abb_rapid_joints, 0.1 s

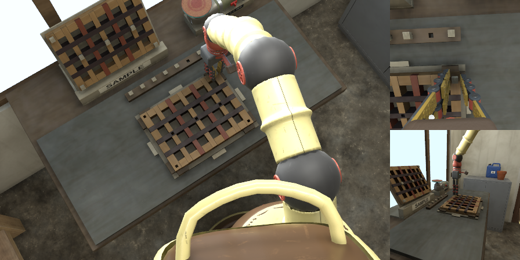R joints -8 42 35 69 1 35 -16, 668 93 68, -2 0 -100, 41 -91 -1, 22. Torso joints 410. Camera 73 235 1479, 28 -3 -96, -15 -99 -1
MoveAbsJ [-8.1,41.8,34.8,69.3,0.5,34.7,-16.5], vmax, fine, tool0;
g_MoveTo 22.4;
Set_torso [409.6];

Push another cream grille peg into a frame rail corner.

MoveAbsJ [-8.4,41.0,33.6,68.9,0.4,37.2,-16.0], vmax, fine, tool0;
g_MoveTo 26.4;
